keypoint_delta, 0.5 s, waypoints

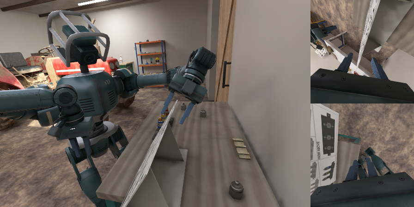R -281 323 433, 0 100 0, -98 0 -17, 25. L 37 209 432, -55 75 -36, 83 49 -25, 55. Base. Camera 495, -3 35 93, 100 9 0

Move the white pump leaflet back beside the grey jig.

R500500500 L470541481497501501498499501
